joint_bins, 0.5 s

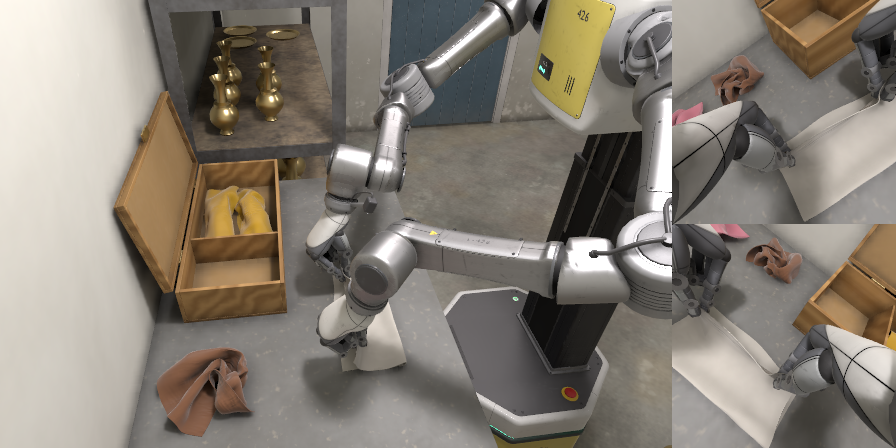R joints 61 -1 -67 65 45 -73 67, 609 207 48, -38 8 -92, 91 21 -36, 0, tips 17 45 135, 19 56 136, 7 48 68, -11 47 60. L joints 36 63 -52 97 65 -61 38, 609 385 49, -37 -11 -92, -93 7 36, 0, tips 17 -42 136, 18 -56 136, 7 -48 68, -11 -46 60. Torso joints 788. Base. Camera 710 925 742, -9 -78 -61, -99 12 0

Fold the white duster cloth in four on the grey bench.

141 127 98 108 156 155 133 1 128 128 128 128 128 128 128 128 128 128 128 128 130 117 123 110 127 131 121 0 129 128 128 128 128 128 128 128 128 128 128 128 129 128 128 128
